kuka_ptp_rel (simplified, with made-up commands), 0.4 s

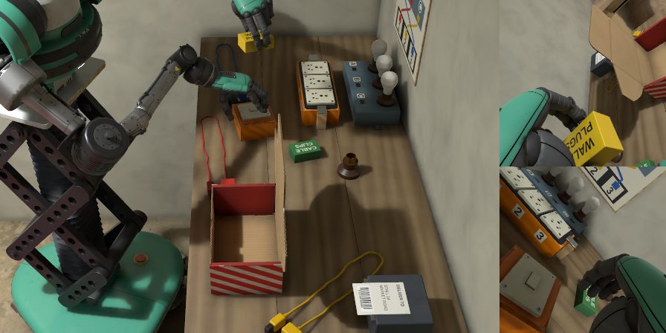R joints 56 8 -84 100 7 -72 58, 435 165 105, 29 2 -96, 81 53 26, 63, tips 15 6 125, 21 85 125, 4 84 125, -12 89 122, -27 83 111. L joints 53 49 -30 125 62 -82 4, 472 136 332, 29 4 -96, -67 72 -17, 40, tips 14 -18 124, 23 -73 125, 6 -74 125, -10 -43 56, -22 -42 51. Torso joints 321. Base. Camera 915 -1173 1155, -25 71 -66, 94 33 0

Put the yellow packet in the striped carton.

R: PTP_REL {A1 0.00, A2 -0.04, A3 0.00, A4 -0.06, A5 0.01, A6 0.01, A7 -0.01}
R: GRIP(49.7)
R: SET_thumb({thumb_x 0.0, thumb_y 4.9, thumb_z 0.0})
R: SET_index({index_x 0.0, index_y -6.4, index_z 0.0})
R: SET_middle({middle_x 0.0, middle_y -6.3, middle_z 0.1})
R: SET_ring({ring_x 0.0, ring_y -6.0, ring_z 0.0})
L: GRIP(25.3)
L: SET_thumb({thumb_x 1.7, thumb_y 0.0, thumb_z 0.0})
